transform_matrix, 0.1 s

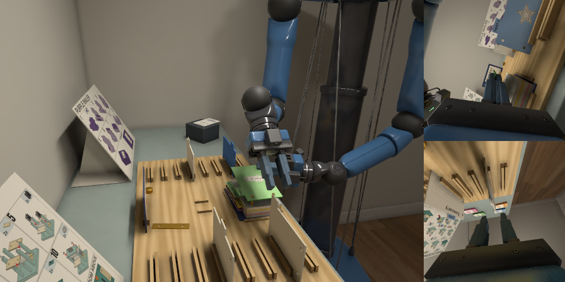R 596 -42 172, 55 49 -67, -66 75 0, 28. L 384 -156 89, 42 -91 4, -10 -9 -99, 2. Base. Camera 1171 103 489, -82 -45 -36, -49 87 1
right matrix: -0.505 -0.661 0.555 0.596 -0.444 0.750 0.489 -0.042 -0.740 0.001 -0.673 0.172; gripper: 0.028
left matrix: -0.904 -0.099 0.416 0.384 -0.409 -0.087 -0.909 -0.156 0.126 -0.991 0.038 0.089; gripper: 0.002
base: 0.000 0.000 0.000

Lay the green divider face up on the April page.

right matrix: -0.505 -0.660 0.556 0.596 -0.444 0.751 0.489 -0.042 -0.740 0.000 -0.672 0.144
left matrix: -0.904 -0.099 0.416 0.383 -0.408 -0.087 -0.909 -0.157 0.126 -0.991 0.038 0.082; gripper: 0.000
